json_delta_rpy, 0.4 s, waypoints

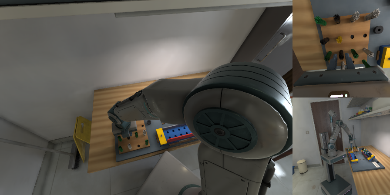R 89 422 87, 0 0 -100, 80 -60 1, 25. Base. Head 40 50. Camera -18 200 671, 49 41 -77, 64 -77 0

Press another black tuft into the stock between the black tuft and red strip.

{"arm": {"position": {"x": -0.1, "y": -0.5, "z": -12.7}, "rotation": {"roll": 0.1, "pitch": 0.4, "yaw": -0.2}}, "base": {"forward": 0.2, "left": 0.0, "turn_left": 0.0}, "head": {"pan": -0.2, "tilt": 0.0}}
